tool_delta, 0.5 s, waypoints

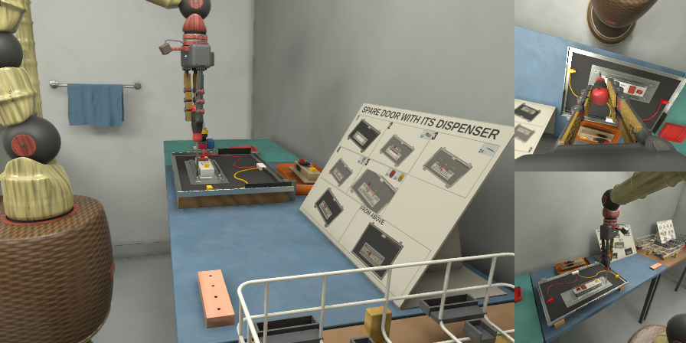R -163 113 1045, 0 100 0, -51 0 86, 30. Camera 301, 1 25 97, 100 -2 0

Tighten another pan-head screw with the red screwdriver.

R501499500500500365470
